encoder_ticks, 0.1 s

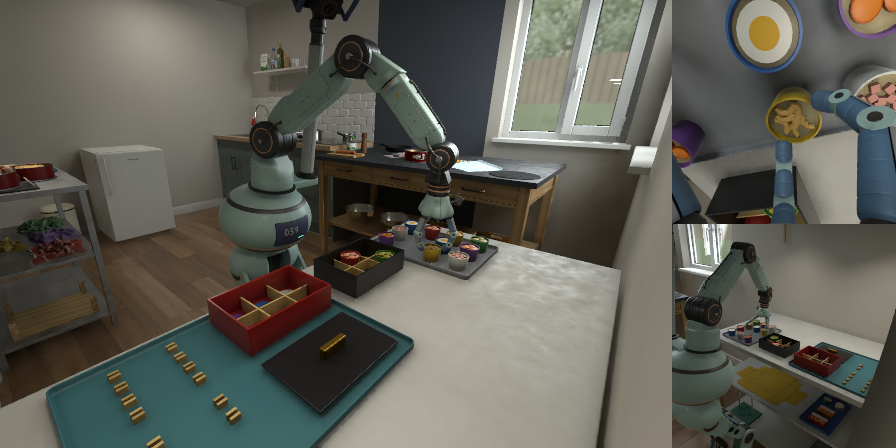R joints -15 40 93 1 40 62, 491 155 832, -4 4 -100, 67 -74 -6, 106, tips 0 -111 126, 31 18 148, -31 18 148. Torso joints 263. Base. Camera 882 -679 1194, -64 69 -33, 73 68 0
1873,2502,3109,2057,2505,2757,106,0,-111,126,31,18,148,-31,18,148,263,0,0,2048

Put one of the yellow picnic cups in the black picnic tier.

1874,2464,3122,2057,2530,2754,91,0,-112,126,22,18,146,-22,17,146,263,0,0,2048
